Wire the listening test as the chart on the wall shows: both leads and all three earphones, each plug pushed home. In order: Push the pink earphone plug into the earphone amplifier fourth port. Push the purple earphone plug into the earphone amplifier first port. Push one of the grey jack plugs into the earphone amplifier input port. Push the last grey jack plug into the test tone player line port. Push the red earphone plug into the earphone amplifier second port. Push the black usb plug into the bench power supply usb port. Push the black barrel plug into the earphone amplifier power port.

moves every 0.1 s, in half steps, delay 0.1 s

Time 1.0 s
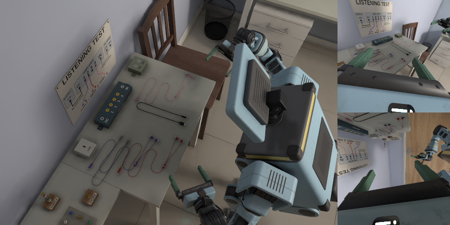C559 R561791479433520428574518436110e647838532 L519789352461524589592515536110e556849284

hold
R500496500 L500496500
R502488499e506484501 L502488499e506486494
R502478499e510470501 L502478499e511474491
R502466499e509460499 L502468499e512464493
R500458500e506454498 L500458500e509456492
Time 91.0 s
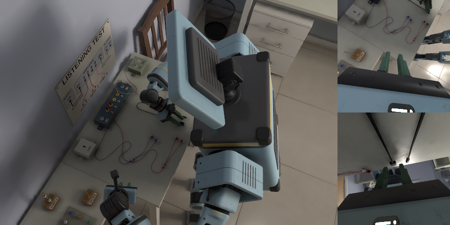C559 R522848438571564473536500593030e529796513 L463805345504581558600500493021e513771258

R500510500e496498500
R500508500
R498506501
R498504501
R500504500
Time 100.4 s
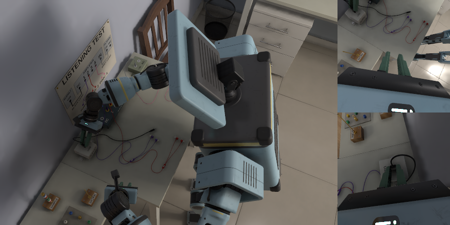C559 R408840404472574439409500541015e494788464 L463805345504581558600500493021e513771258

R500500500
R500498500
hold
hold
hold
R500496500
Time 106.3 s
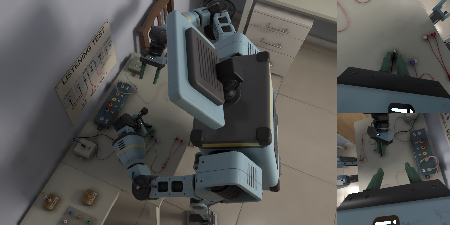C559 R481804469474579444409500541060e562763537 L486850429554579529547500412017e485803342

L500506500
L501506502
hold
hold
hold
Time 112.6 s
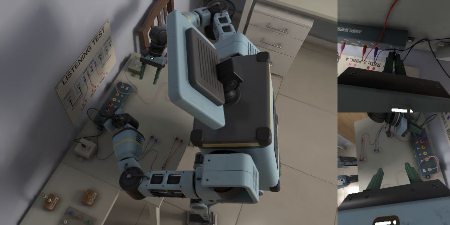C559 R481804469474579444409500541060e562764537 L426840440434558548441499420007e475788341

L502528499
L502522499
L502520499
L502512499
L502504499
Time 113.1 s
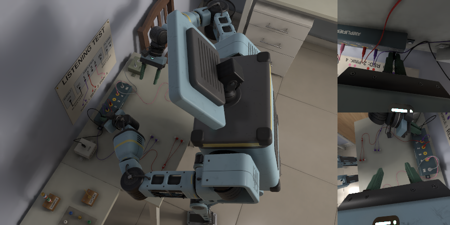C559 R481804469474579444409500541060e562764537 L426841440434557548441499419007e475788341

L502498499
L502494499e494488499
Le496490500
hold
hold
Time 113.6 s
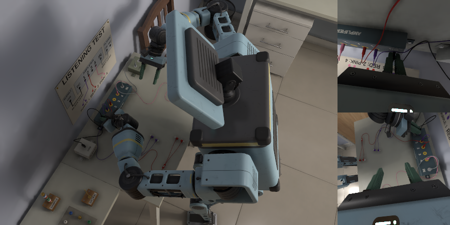C559 R481804469475578444409500541060e562764537 L426841440435560548441500420007e474787341

L502494499501500502500
hold
hold
L502504499
L502512499
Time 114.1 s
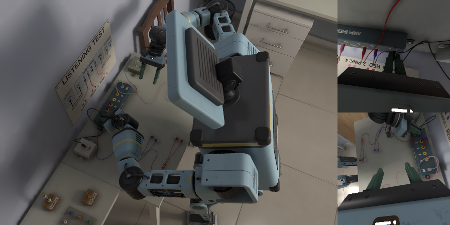C559 R481804469474579444409500541060e562764537 L426841440435559548441500420007e475787341

L502514499
hold
hold
hold
L502508499
L502502499
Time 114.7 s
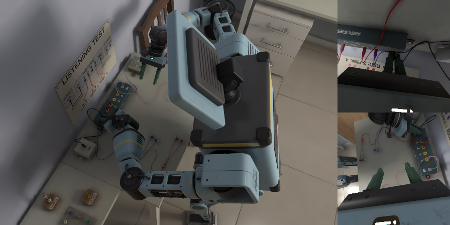C559 R481804469474579444409500541060e562764537 L426841440434557548441499420007e475788341

hold
L502502499499500498515
hold
hold
hold
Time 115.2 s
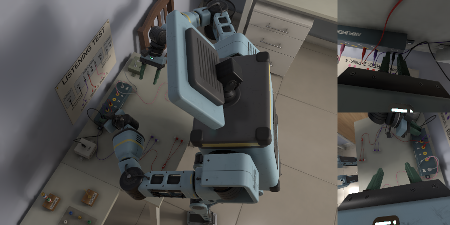C559 R481804469474579444409500541060e562764537 L426841440435559548441500420022e475788341

hold
hold
L512488490
L528474477
L544458461e488482448
L555448444e486474433
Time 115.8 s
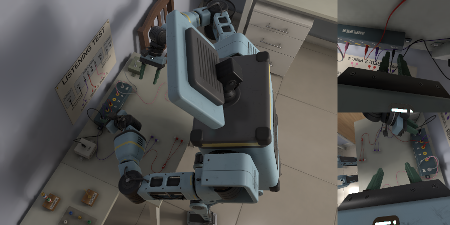C559 R481804469474578444409500541060e562764537 L432836435435559548441500420022e473786334

L556446424499502498500
L549452410497504495500
L537458398494508494500e502460395
L529466392493510493538e508452389
L525470390492512491500e518446387
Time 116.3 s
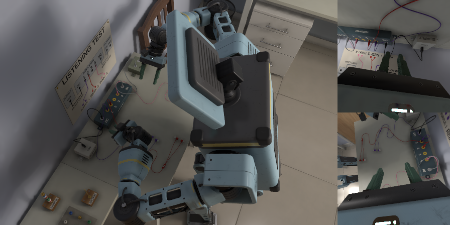C559 R481804469474578443409500541060e562764537 L444823410440563549436499423030e473776307

L527474389489514490500e530442386
L525470390489516490500e542436386
L527474389491516489500e553436389
L525472387490516488500
L525472387488516489500
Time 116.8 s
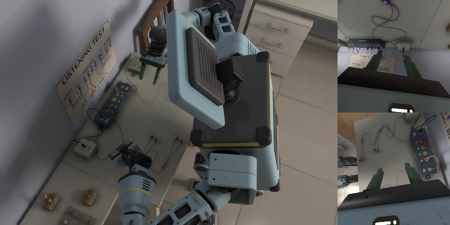C559 R481804469475578443409500541060e562764537 L451815380453572550426499432060e485760277

L524470388491514489500
L525470390492512491500
L524470392494510494500
L522474401497508495500
L515480422
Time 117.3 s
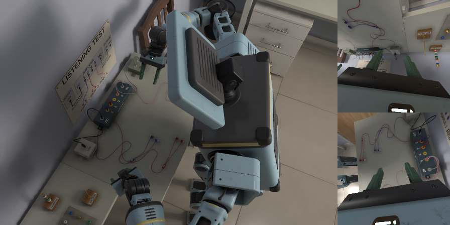C559 R481804469474578443409500541060e562764537 L458807350463578550420500440060e513752255

L507486448499502498500
L503494475
L500498493
hold
hold
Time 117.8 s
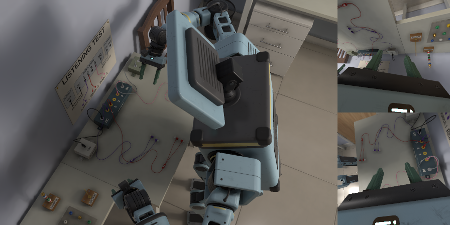C559 R481804469474579444409500541060e562764537 L459805344464579550419500441060e520752252

hold
hold
hold
hold
hold
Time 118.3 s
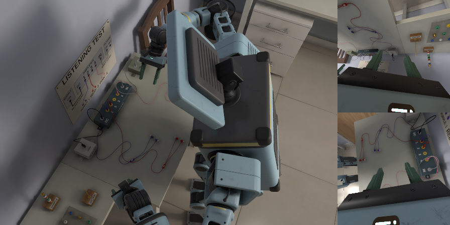C559 R481804469474579444409500541060e562764537 L459805344464579550419500441060e520752252

done
